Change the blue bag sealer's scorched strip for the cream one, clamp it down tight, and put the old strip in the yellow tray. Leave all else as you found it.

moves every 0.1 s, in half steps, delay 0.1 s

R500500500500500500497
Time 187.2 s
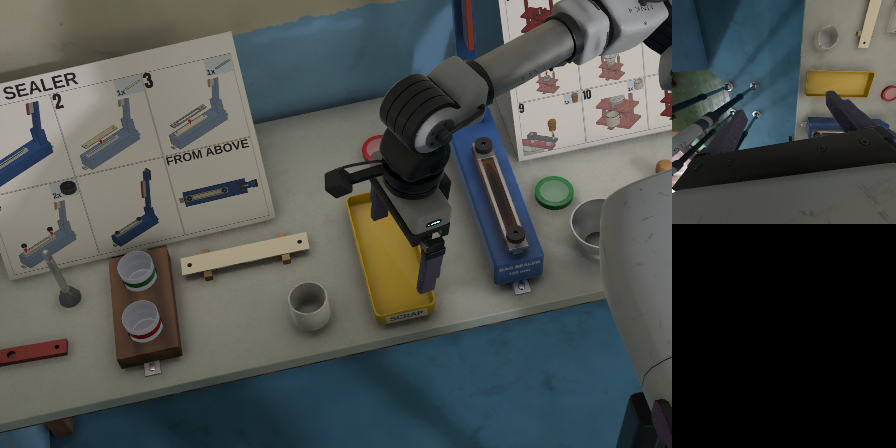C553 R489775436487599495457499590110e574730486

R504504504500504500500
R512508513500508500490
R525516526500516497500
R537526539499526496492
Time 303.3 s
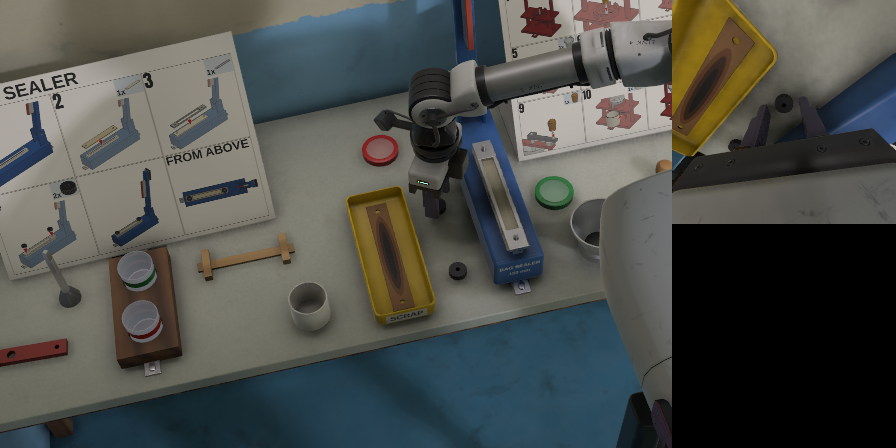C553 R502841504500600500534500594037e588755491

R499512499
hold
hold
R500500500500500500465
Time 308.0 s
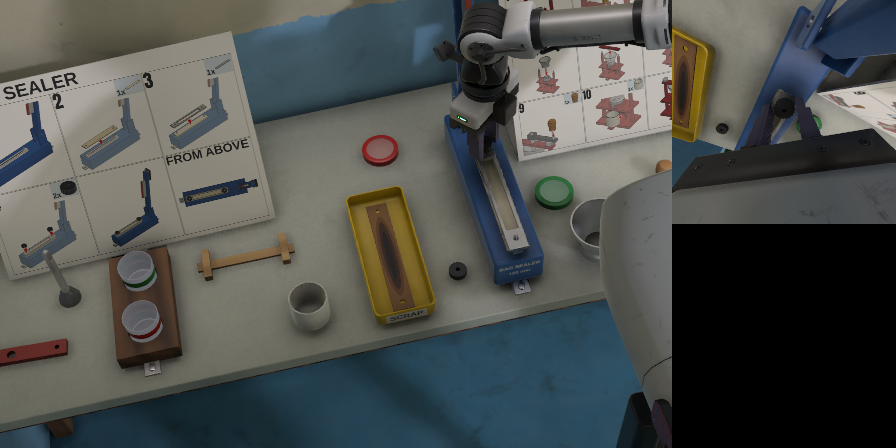C553 R520824516500600500561500579032e604745488

R499500501500454500500
R500500500500412500500
R500500500500390500500
R500500500500384500500
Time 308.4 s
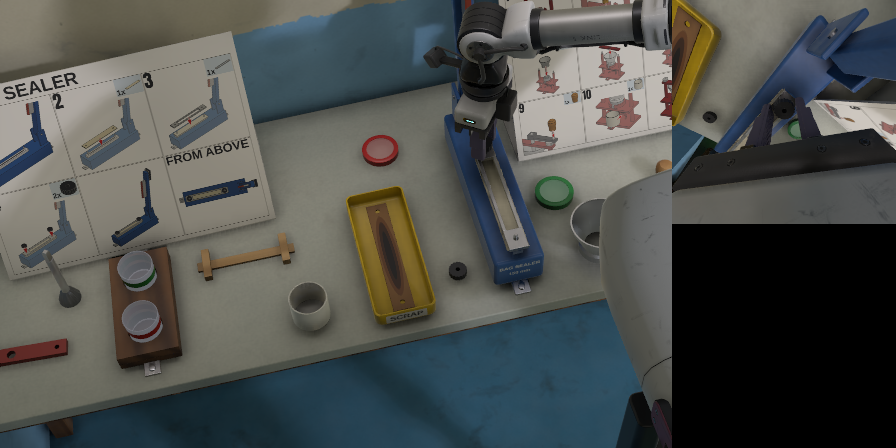C553 R520824516500600500524500597032e604747488

R500500500503384500500
R500500500501384501500
R500498500500384500500
R501498501500384500500
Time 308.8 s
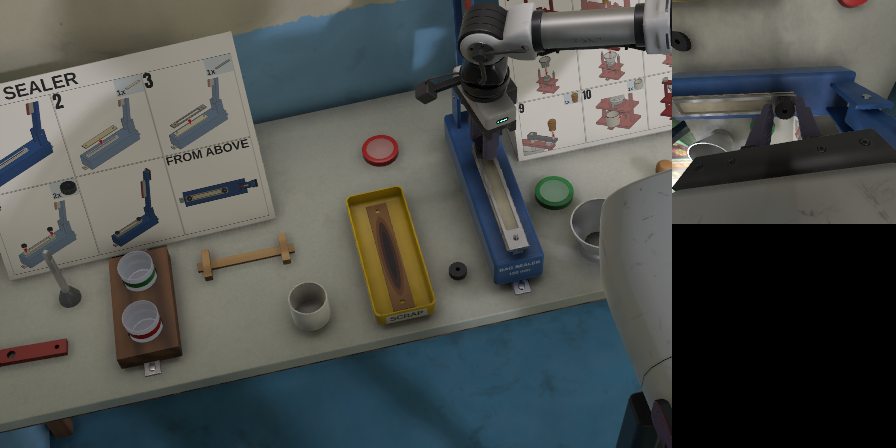C553 R520824516500600500444500583032e605749488

R500500500501384499500
R500500500501384499500
R500500500500384500500
R500500500500384500500
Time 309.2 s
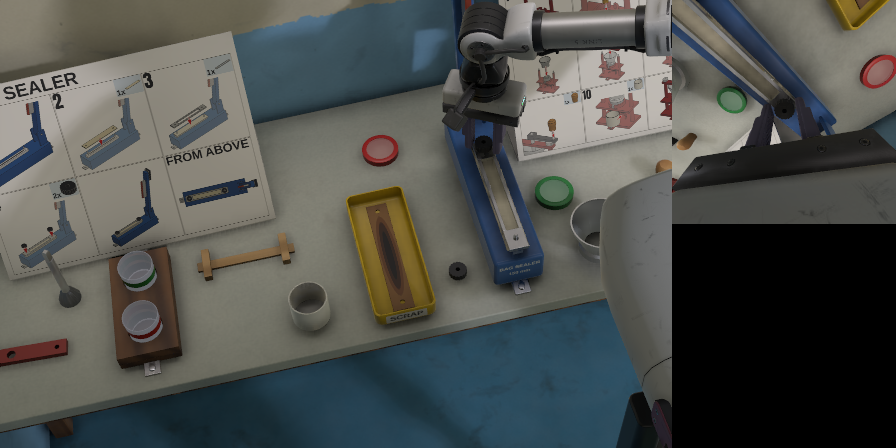C553 R520824516500600500403500524032e605750488

R500500500500384500500
R500500500501384499500
R500500500501384499500
R500500500500390500500
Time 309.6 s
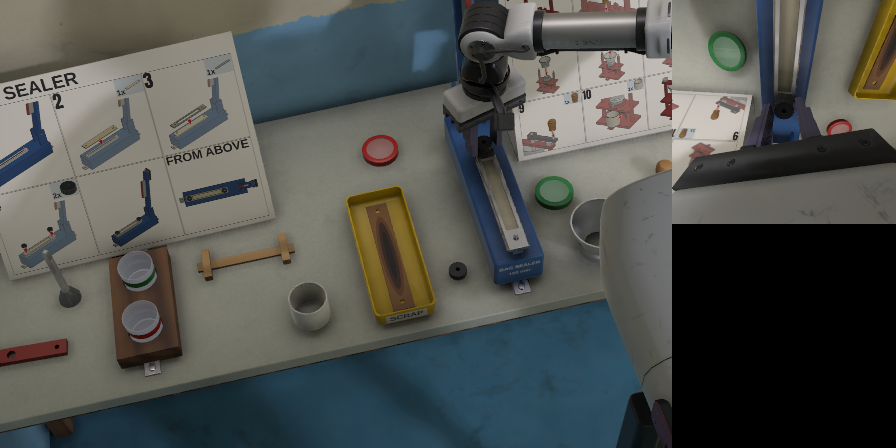C553 R520824516500600500417500445032e605752488

R500500500500430500500
R500500500500472500500
hold
R500500500500500500468
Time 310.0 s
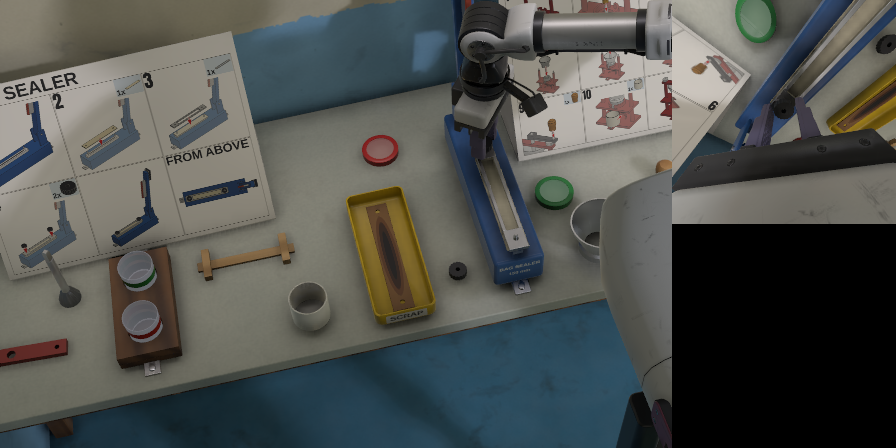C553 R520824516500600500456500410032e606753488

hold
hold
hold
R500500500500508500500
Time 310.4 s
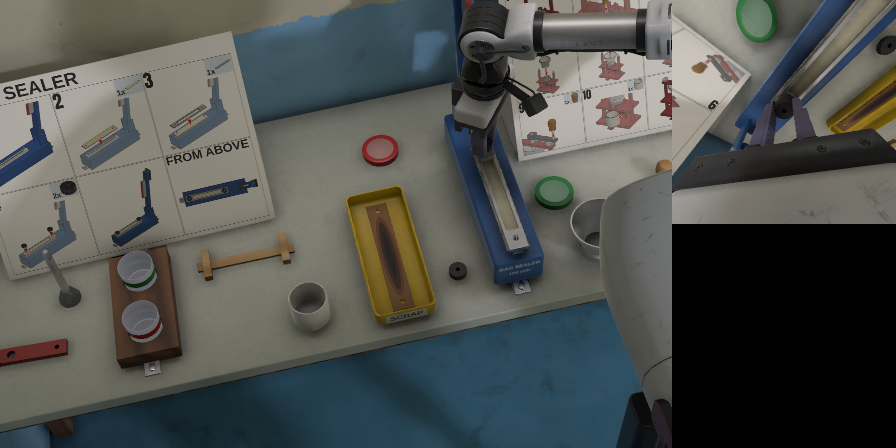C553 R520824516500600500456500410024e606753488

R500500500500548500500
R500500500500590500500
R500500500500612500500
R500500500500614500500
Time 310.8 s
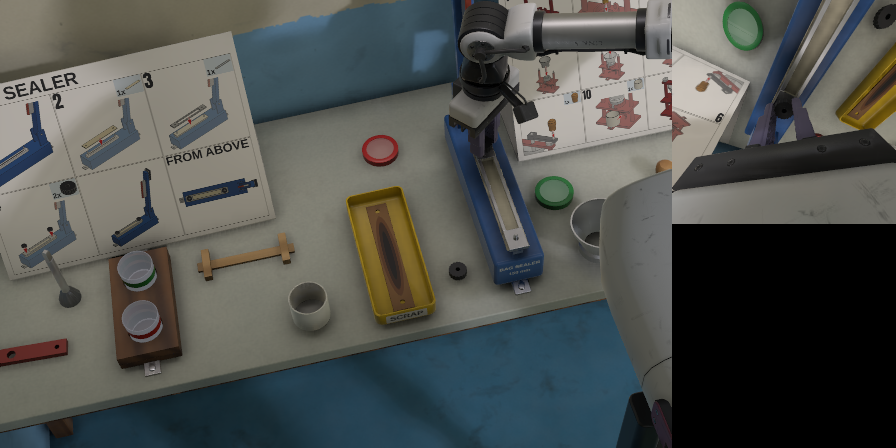C553 R520824516500600500423500436024e605752488

R500500500499616501500
R500500500499616501500
R500500500499616501500
R501500499499616501500
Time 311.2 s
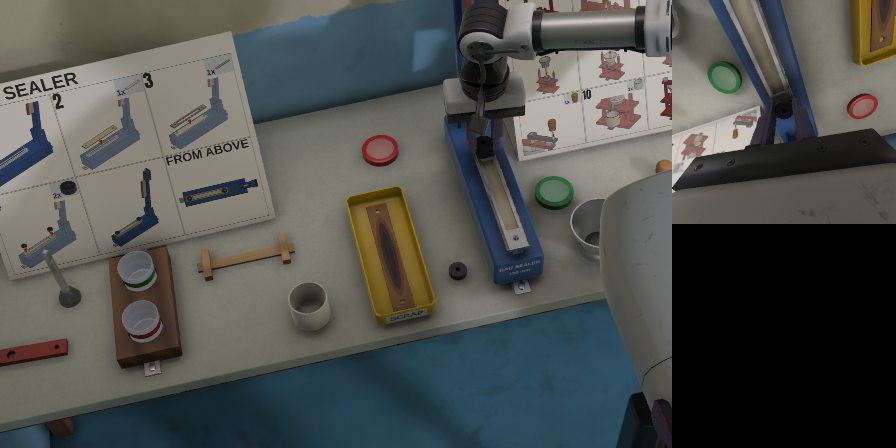C553 R520824516500600500400500504024e605751488

R501500499500616500500
R501500499500616500500
R501500499500616500500
R501500499499618501500
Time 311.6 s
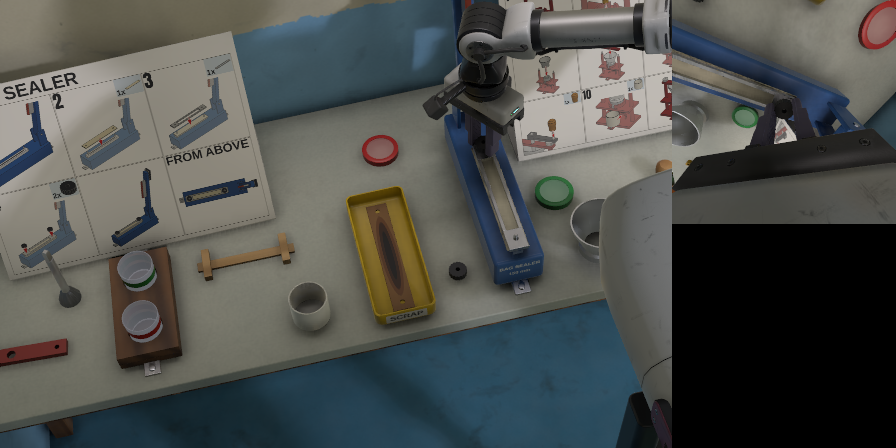C553 R520824516500600500444500583023e604748488

R501500499499618501500
R501500499500616500500e501494499
R501500499500616500500
R503500497500608500510
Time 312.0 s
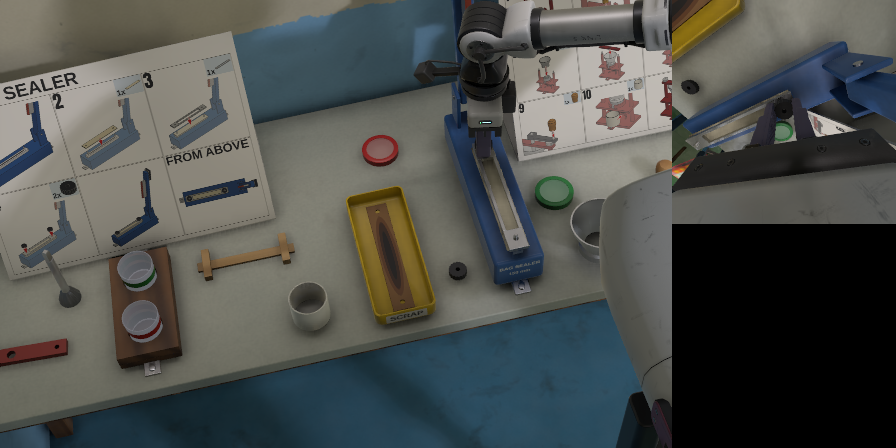C553 R520824517500600500513500599023e604747488

R503500497499570499509
R503500497499528499500
hold
hold
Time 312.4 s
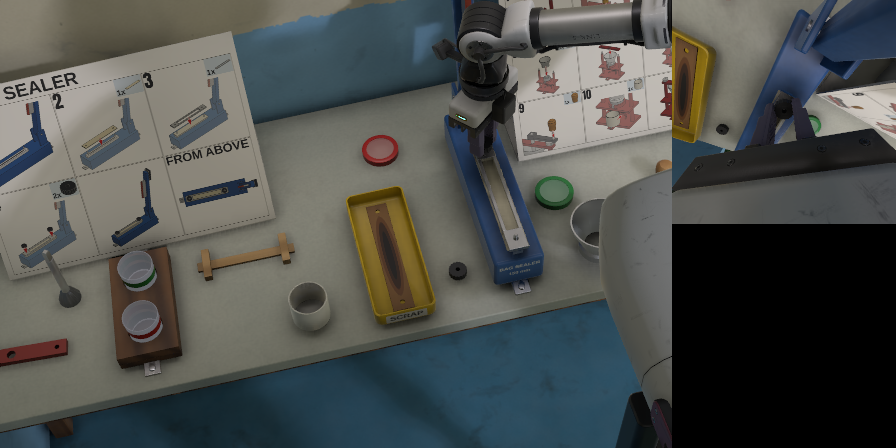C553 R520824517500600500561500579023e604745488

hold
R499500499500492500500
R499500499500452500500
R500500500500410500500
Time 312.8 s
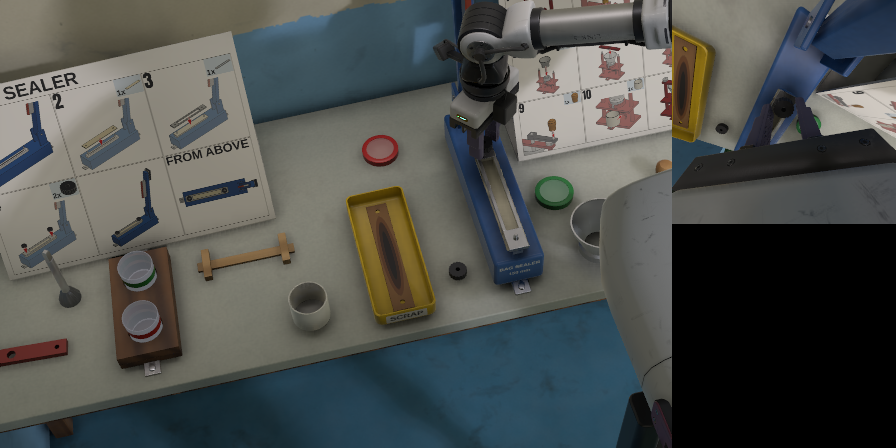C553 R520824516500600500560500580032e604745488

R501500501500388500500
R501500501500386500500
R500500500500384500500
R500500500500384500500
